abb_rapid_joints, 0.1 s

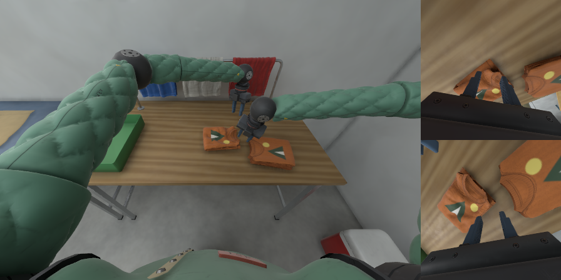R joints 99 53 -110 132 -111 69 115, 623 -167 125, 29 10 -95, -48 -85 -24, 38. L joints 95 5 -106 70 -72 85 14, 833 -161 122, -19 6 -98, -73 -67 10, 42. Torso joints 650. Base. Head 0 46. Camera 145 -5 610, 69 0 -73, 0 -100 0
T_ROB_R: MoveAbsJ [99.2,53.1,-109.8,132.3,-111.4,68.6,114.6], vmax, fine, tool0;
T_ROB_R: g_MoveTo 37.7;
T_ROB_L: MoveAbsJ [95.2,4.9,-105.9,70.4,-71.8,84.8,14.3], vmax, fine, tool0;
T_ROB_L: g_MoveTo 42.0;
Set_torso [650.2];
Set_base [0.0,0.0,0.0];
Set_head [0.0,46.0];

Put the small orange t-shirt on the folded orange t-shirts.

T_ROB_R: MoveAbsJ [98.7,52.8,-109.3,131.9,-111.3,68.8,118.3], vmax, fine, tool0;
T_ROB_L: MoveAbsJ [95.2,5.2,-106.0,70.8,-71.7,85.4,6.3], vmax, fine, tool0;
Set_torso [648.9];
